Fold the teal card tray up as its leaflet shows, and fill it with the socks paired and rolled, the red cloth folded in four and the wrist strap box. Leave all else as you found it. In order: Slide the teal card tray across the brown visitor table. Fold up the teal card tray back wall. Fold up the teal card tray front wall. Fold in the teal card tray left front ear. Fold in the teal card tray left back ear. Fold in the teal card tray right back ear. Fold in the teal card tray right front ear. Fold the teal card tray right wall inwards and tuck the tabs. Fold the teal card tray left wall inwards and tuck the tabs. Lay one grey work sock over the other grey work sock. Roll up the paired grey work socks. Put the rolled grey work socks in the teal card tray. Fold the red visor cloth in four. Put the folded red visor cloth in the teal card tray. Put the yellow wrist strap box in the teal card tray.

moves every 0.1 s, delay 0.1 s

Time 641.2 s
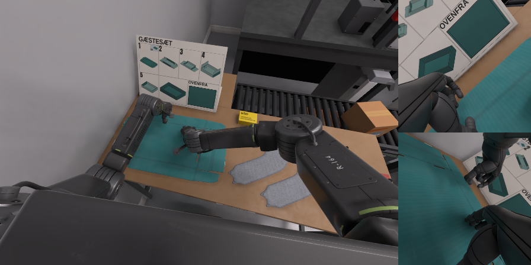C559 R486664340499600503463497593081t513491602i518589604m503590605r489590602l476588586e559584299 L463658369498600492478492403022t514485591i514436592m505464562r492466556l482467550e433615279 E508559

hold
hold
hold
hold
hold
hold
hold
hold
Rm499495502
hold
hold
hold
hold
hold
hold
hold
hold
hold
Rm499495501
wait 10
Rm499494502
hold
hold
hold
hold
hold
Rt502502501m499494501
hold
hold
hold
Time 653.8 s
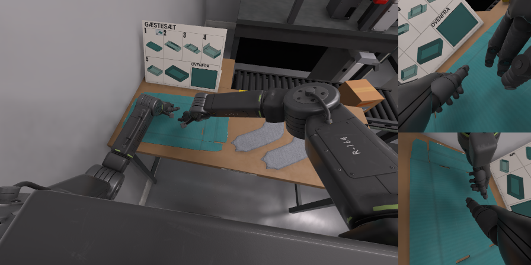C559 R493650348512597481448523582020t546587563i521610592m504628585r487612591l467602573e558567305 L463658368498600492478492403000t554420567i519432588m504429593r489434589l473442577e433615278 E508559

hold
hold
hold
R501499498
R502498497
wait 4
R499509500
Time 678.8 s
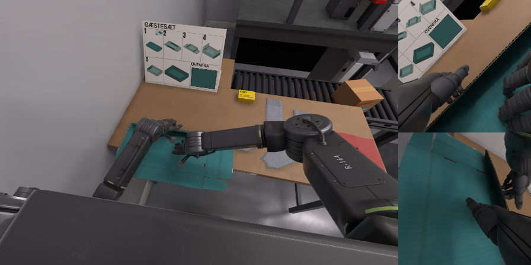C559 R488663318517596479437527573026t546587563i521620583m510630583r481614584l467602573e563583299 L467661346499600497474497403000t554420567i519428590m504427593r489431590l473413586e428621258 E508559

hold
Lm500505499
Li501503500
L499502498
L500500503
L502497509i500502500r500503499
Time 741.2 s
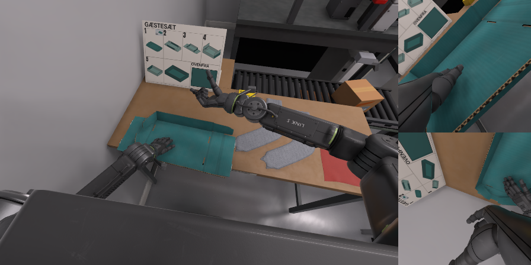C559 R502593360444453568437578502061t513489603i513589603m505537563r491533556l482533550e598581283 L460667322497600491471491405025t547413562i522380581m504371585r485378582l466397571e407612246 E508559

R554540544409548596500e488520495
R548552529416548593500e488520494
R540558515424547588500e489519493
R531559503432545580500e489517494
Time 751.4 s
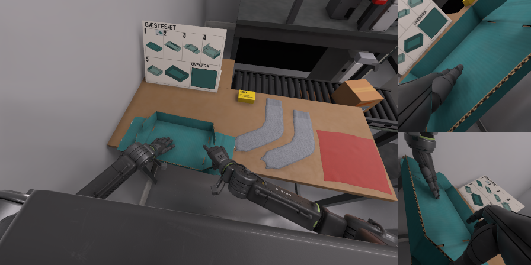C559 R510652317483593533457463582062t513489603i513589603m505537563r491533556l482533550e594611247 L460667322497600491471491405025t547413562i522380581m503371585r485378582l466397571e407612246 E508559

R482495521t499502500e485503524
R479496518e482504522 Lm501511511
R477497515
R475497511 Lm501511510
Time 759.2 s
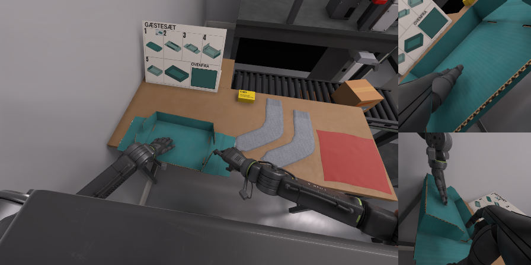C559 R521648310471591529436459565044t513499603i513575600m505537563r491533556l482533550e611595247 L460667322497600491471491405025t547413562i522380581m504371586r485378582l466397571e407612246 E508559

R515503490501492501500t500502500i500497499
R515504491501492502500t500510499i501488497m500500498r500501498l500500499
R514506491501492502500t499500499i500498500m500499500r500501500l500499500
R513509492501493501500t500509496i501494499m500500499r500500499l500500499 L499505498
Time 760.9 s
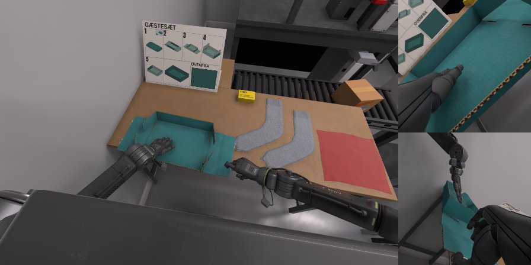C559 R532659303462589524425455548028t513511590i513567591m505537562r491534556l482533550e615590245 L460667322497600492471492405025t547413562i522380581m504370585r485378582l466397571e407612246 E508559

R498511502 Lm502512511
R497516503
R497518504 Lm502513512
R496518504 Lm501514513
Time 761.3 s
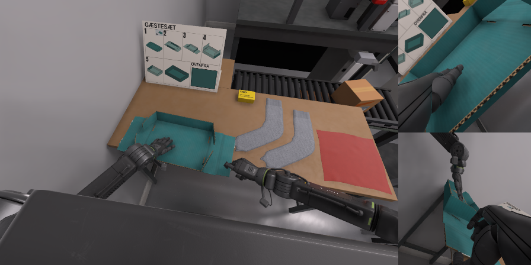C559 R532661304462589524425455548028t513511590i513567591m505537562r491534556l482533550e614592245 L460667322497600492471492405025t547413562i522380581m504370584r485378582l466397571e407612246 E508559

R496518504
R494516504
R493513504
R490508505 Lm502515513
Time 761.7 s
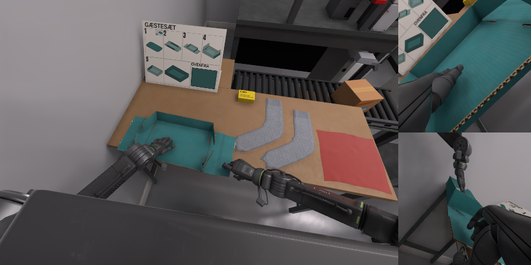C559 R531667305462589524425455548028t513511590i513567591m505537562r491534556l482533550e611595246 L460667322497600492471492405025t547413562i522380581m504370584r485378582l466397571e407612246 E508559

R489505506 Lm502515514
R487502506
R486500506 Lm501515514
R486500506
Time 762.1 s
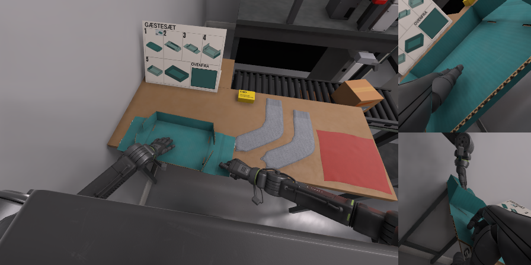C559 R528669307462589524425455548028t513511590i513567591m505537562r491534556l482533550e608598247 L460667322497600492471492405025t547413562i522380581m504371585r485378582l466397571e407612246 E508559

R486499506
R490500505
hold
hold
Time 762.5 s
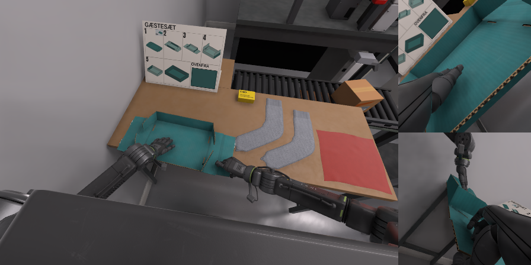C559 R524669308462589524425455548028t513511590i513567591m505537562r491534556l482533550e606599250 L460667322497600492471492405025t547413562i522380581m504371585r485378582l466397571e407612246 E508559

hold
hold
R500495500
R500490499
R500485500
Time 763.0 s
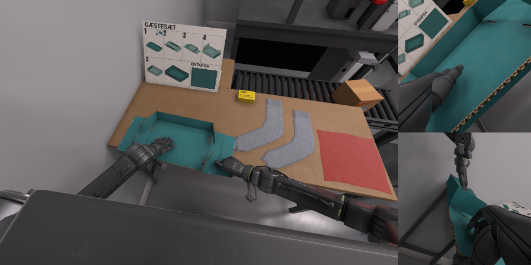C559 R523669309462589524425455548028t513511590i513567591m505537562r491534556l482533550e606599250 L460667322497600492471492405025t547413562i522380581m504371585r485378582l466397571e407612246 E508559

R499481500 Lm502516514
R497478501
R495475501499500499500
R492473502499499498500
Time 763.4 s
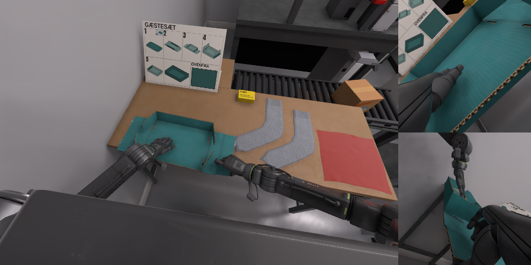C559 R523664309462589524425455548028t513511590i513567591m505537562r491534556l482533550e608597251 L460667322497600492471492405025t547413562i522380581m504371585r485378582l466397571e407612246 E508559

R489472503498498497500 Lm501516514
R486472504498497496500
R483473505497497495500
R480474506497497495500
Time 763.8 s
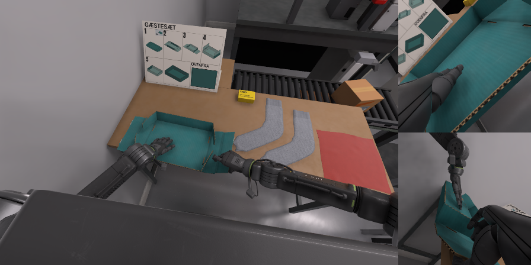C559 R521657309463590523423457548029t513511591i513567591m505537562r491534556l482533550e611591257 L460667322497600492471492405025t547413562i522380581m504371585r485378582l466397571e407612246 E508559

R477477507496496494500t499501500e493474544
R475479508496496494500e488475546
R473482509496496494500e483476547
R471485509497496494500
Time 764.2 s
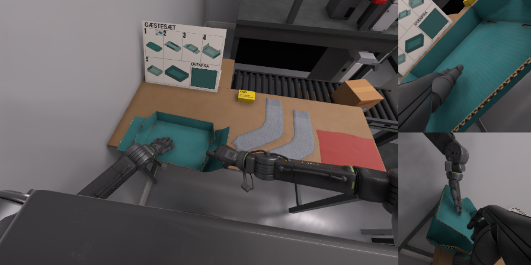C559 R514648311468593518419463546029t513510591i513567591m505537562r491534556l482533550e609584268 L460667322497600492471492405025t547413562i522380581m503371585r485378582l466397571e407612246 E508559

R470488509497496493500 Lm502515515
R468491509497496493500
R468494509497497493500
R468498509497497494500t499501499 Lm502516515
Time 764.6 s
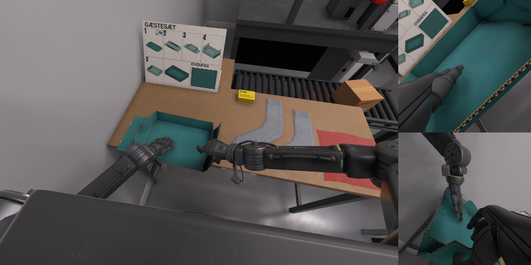C559 R507645313472595515416469544029t513511591i513567591m505537562r491534556l482533550e603579281 L460667322497600492471492405025t547413562i522380581m503371586r485378582l466397571e407612246 E508559

R469501509497497494500 Lm502515513
R471504507497496495500 Lm502514513
R474505506498497496500t499501499
R481504504499498497500 Lm502513512
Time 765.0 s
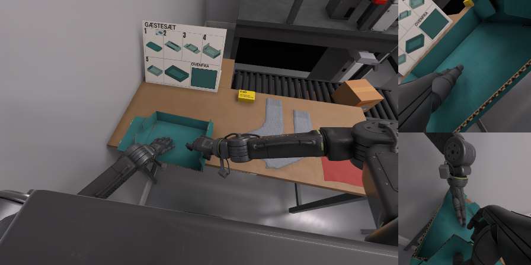C559 R497644316479597510412477542029t513511590i513567591m505537562r491534556l482533550e593575291 L460667322497600493471492405025t547413562i522380581m504371586r485378582l466397571e407612246 E508559

hold
hold
Lm502514512
Rt500502499
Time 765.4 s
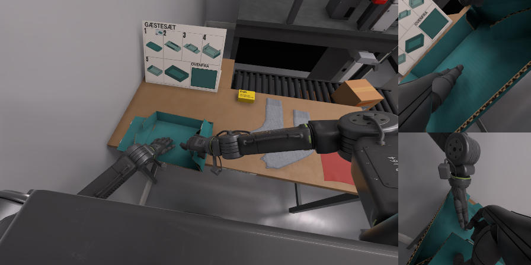C559 R493645317481598509411480541029t512511590i513567591m505537563r491534556l482533550e588574295 L460667322497600492471492405025t547413562i522380581m504371585r485378582l466397571e407612246 E508559

hold
Lm502515513
hold
R496501500499500499500
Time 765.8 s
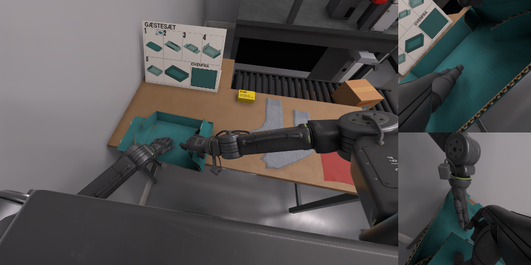C559 R492645317482598509411480541028t512511590i513567591m505537562r491534556l482533550e588574295 L460667322497600492471492405025t547413562i522380581m504371585r485378582l466397571e407612246 E508559

R493503501498500497500t501501500 Lm501516513
R490506502497500494500
R489509502496500491500e472484519 Lm502516514
R490512502495500489500e469481520 Lm502514513
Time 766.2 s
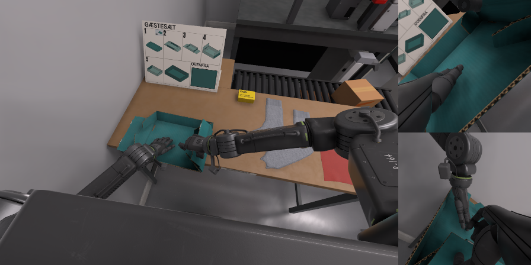C559 R491646317484598507410482541028t512512590i513567591m505537562r491534556l482533550e585573296 L460667322497600492471492405024t547413562i522380581m504372585r485378582l466397571e406612246 E508559

R492514501495500488500
R494516501494500488500t501500500
R497517501494500488500 Lm501515514
R499518501494500488500e470491511 Lm501517515
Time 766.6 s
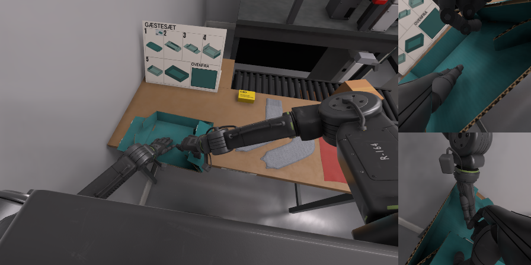C559 R489650318495600502409495541027t512513590i513567591m505537562r491534556l482533550e576568302 L460667322497600492471492405025t547413562i522380581m504371585r485378582l466397571e407612246 E508559

R501517500495500488500t501498500e474495508
R501515499496500490500t501498500e480498505 Lm501516514
R502513499497500493500e487502502
Rt502497501
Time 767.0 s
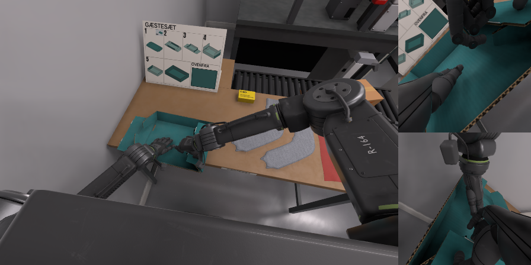C559 R489653318507600497409507541026t513513590i513567591m505537562r491534556l482533550e568564306 L460667322497600492471492405025t547413562i522380581m504371585r485378582l466397571e407612246 E508559

Rt502496501 Lm501516515
Rt502495501
Lm500516515
hold
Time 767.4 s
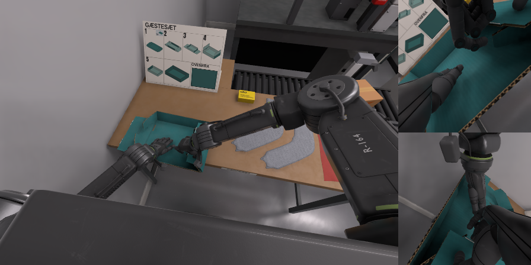C559 R489653318512599495410513541026t512513590i513567591m505537562r491534556l482533550e565563307 L460668322497600492471492405025t547413562i522380581m504371585r485378582l466397571e407612246 E508559

R503508499500500502500t502495501
R502505500501500503500t503494501
R502502499501500504500e514514494
R503499499501500504500t503494501e517515493
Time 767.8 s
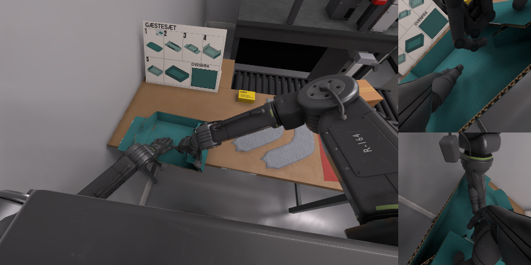C559 R489653318512599495410513541027t512513590i513567591m505537562r491534556l482533550e566563307 L461668322497600492471492405025t547413562i522380581m504371585r485378582l466397571e407612246 E508559

R504498498501500504500e520515492
R505497498e517513493
R506498498t501499500e516511493 Lm500516514
R508500498t501500500e515511493
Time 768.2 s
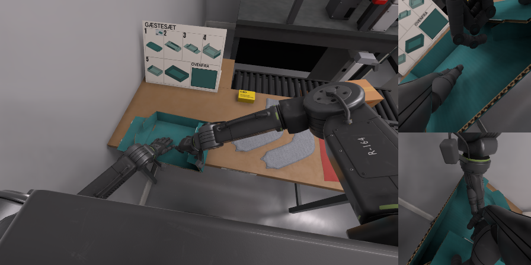C559 R490652318509599496409510541032t514507591i513567591m505537562r491534556l482533550e570566305 L460667322497600493470492405025t547413562i522380581m504371586r485378582l466397571e407612246 E508559

R508501498t500501500 Lm500516513
R508503497t499502500 Lm500515513
R507504497t499502500
R506505498500501500500t499502500
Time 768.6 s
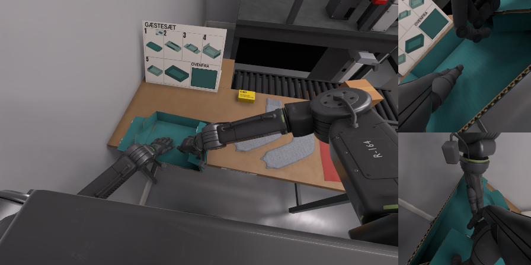C559 R492652317509600496409510541031t514508591i513567591m505537562r491534556l482533550e573568303 L460667322497600493470492405025t547413562i522380581m503372586r485378582l466397571e407612246 E508559

R505506499500501499500t499502500
hold
Rt499501500
hold
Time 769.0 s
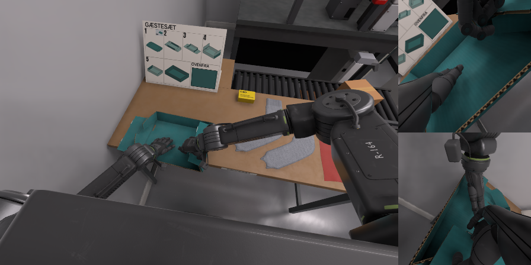C559 R493652317509599496409510541028t514511591i513567591m505537562r491534556l482533550e574568303 L461667322497600492470492405025t547413562i522380581m504371586r485378582l466397571e407612246 E508559

Rt498500500m500499500
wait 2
R500501500502498506500t500506500i501495500 Lm501515513
R499499500504496511500t501511500i501489501
R498497500506496515500t500505500i500497500l500500499
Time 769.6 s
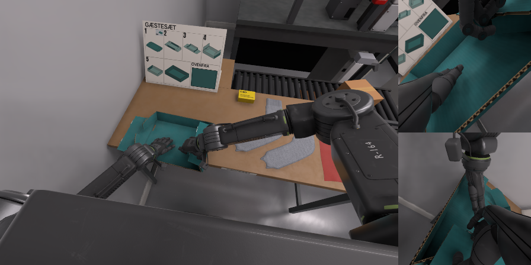C559 R493652317509599496409510541027t514512591i513566591m505536562r491534556l482533550e575569303 L461667322497600492470492405025t547413562i522380581m504371585r485378582l466397571e407612246 E508559

R498497500506497516500t500513497i501491497m500500498r500500498l500500498
R498497500505499514500t502521493i503485492m500500497l501500498
R499498499504500511500t503525490i504480489r500500497l501500498
R500499499503500507500t503519493i503485493m500500497l501501498 Lm501515513
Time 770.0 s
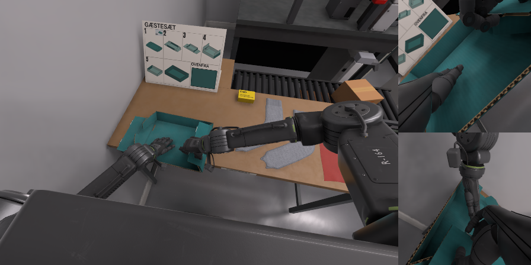C559 R492651317497600501408496538016t513519589i514558590m505536561r491534555l482533549e581573299 L460667322497600492471492405025t547413562i522380581m503371586r485378582l466397571e407612246 E508559

Rt502512497i502488495m500500497r500500498
R501501498t501504502i501491497r500500498l500500498
Rt500500504i500494499m500500497r500500498l500500498 Lm501515514
Rt501497504i500496499r500500498
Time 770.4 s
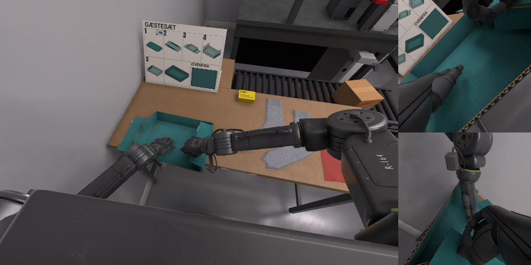C559 R492650317490599504408489538000t515538583i516548587m505536557r492534552l482534547e584576296 L460667322497600492471492405024t547413562i522380581m504372586r485378582l466397571e407612245 E508559

Rt500497504i498497500m500500497r500500498l500500498
Rr500501498 Lm500515514
Rt500497504i500498501m500501498r500501498l500501498
Rt500496504
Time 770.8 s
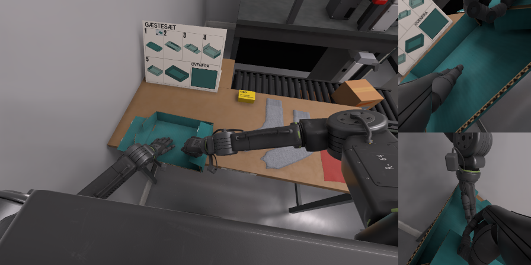C559 R492650317489599505408488538000t515537585i516547590m505536554r492534549l482534544e584576296 L460667322497600492471492405025t547413562i522380581m504371586r485378582l466397571e407612246 E508559

Ri500499501m500501501r500501500l500501500 Lm500515513
Rm500500503r500500501l501500502
Rt500496504m500500504r500500502l501499503 Lm500514513
R502502499i500499500m500500504r500499503 Lm500515513
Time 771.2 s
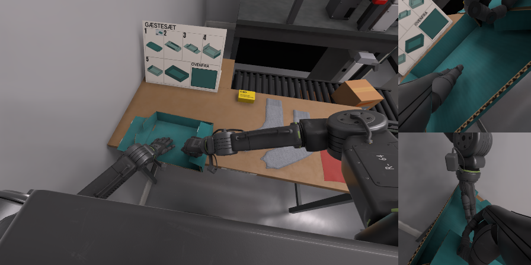C559 R492650317489599505408488538000t515537586i516547591m505537554r492535549l482535544e584576296 L460667322497600492470492405025t547413562i522380581m504371586r485378582l466397571e407612246 E508559

R503502498499500499500i500500499m500500503r500499503l500499502
R505503498499500497500t500496503m500500503l500499502
R506504498498500494500i500499500r500500502
R507505498497500492500i500499500m500500502l500500502
